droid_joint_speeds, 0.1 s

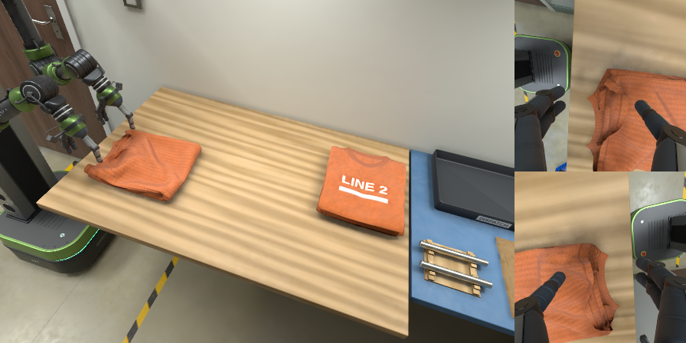R joints -21 3 118 -18 -84 -156, 496 -95 86, 0 0 -100, -99 11 0, 101, tips 0 -60 145, 12 58 147, -12 59 147. L joints -21 2 118 -15 -82 -161, 496 92 81, 0 0 -100, 100 2 0, 100, tips 0 59 146, 12 -58 147, -12 -58 147. Torso joints 600. Base. Camera 1239 -688 843, -16 67 -72, 96 29 6

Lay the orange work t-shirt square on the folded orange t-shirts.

[0.07, 0.00, -0.08, 0.11, 0.05, -0.01, 0.20, 0.000, 0.000, 0.000, 0.000, 0.000, 0.000, 0.000, 0.000, 0.000, 0.00, -0.02, -0.04, 0.00, 0.06, 0.01, 0.20, 0.000, 0.000, 0.000, 0.000, 0.000, 0.000, 0.000, 0.000, 0.000, 0.000, 0.000, 0.000, 0.00]
